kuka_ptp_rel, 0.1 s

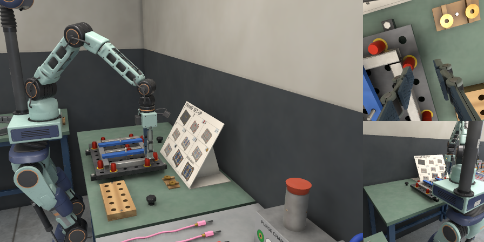R joints 48 43 12 90 -11 49 -33, 449 -350 920, -1 1 -100, 1 -100 -1, 38. Torso joints 390. Base. Camera 144 -1626 1454, 32 90 -29, 94 -34 -1

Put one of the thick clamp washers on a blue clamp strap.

PTP_REL {A1 0.09, A2 3.41, A3 -0.22, A4 -5.46, A5 -0.07, A6 2.02, A7 -0.99}
